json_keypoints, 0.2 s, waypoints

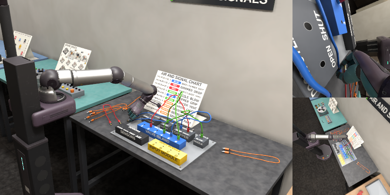R 538 -123 824, -19 49 -85, -93 -36 0, 3, tips 15 35 124, 16 61 125, 7 45 64, -10 43 56, -22 41 52. Base. Camera -658 -1324 1726, 68 61 -40, 67 -74 2
{"arm": {"points": [560.9, -182.2, 926.3, 548.7, -119.4, 824.1, 527.4, -127.6, 824.2], "thumb": [15.1, 35.0, 123.8], "index": [15.6, 60.5, 125.0], "middle": [6.7, 45.1, 63.6], "ring": [-10.4, 42.8, 56.4], "little": [-21.8, 41.2, 51.7]}, "base": [0.0, 0.0, 0.000]}

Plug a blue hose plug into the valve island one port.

{"arm": {"points": [560.7, -184.0, 958.3, 547.3, -121.7, 856.1, 528.5, -128.9, 856.2], "thumb": [17.1, 48.5, 119.3], "index": [17.6, 47.0, 120.5], "middle": [6.6, 45.2, 63.7], "ring": [-10.6, 43.1, 56.1], "little": [-21.1, 40.3, 52.4]}, "base": [-0.3, 0.0, 0.000]}
